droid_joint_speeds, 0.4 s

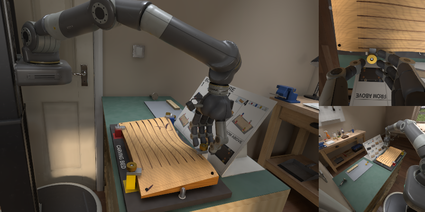R joints 59 68 18 45 -40 81 -148, 518 -594 101, 0 0 -100, 19 98 0, 31, tips 0 -30 176, 30 23 178, 0 24 178, -30 23 178. Torso joints 856. Base. Camera 71 -995 407, 49 81 -32, 87 -49 9

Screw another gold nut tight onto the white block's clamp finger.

[0.00, 0.00, 0.00, 0.00, 0.00, -0.01, 0.00, 0.83, 0.000, 0.000, 0.000, 0.000, -0.016, 0.000, 0.000, -0.013, 0.001, 0.000, -0.012, 0.003, 0.000, 0.000, 0.000, 0.000]
